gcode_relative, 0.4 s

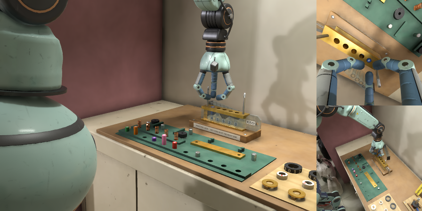R 558 20 95, -1 0 -100, -8 100 0, 19, tips 0 -19 132, 15 8 132, -15 8 132. Base. Camera -265 -565 341, 68 68 -26, 71 -70 1

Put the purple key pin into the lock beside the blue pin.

G91 G1 X-10.0 Y1.2 Z65.7 A0.4 B0.1 C6.7 S33.2
M100 (thumb) 0.0 1.5 -0.1
